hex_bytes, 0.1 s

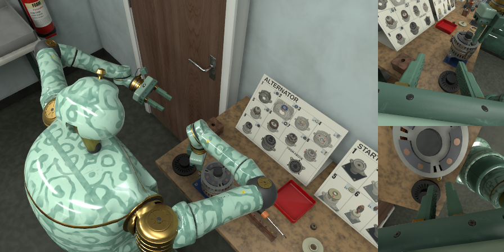R 12 1095 645, 2 100 1, -28 1 -96, 17. L -128 1012 890, 83 37 -43, -46 1 -89, 54. Base. Camera 1283, -2 80 60, 100 3 0

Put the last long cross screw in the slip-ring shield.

8DE8737C5808801758D8480080080080080080081D800800800
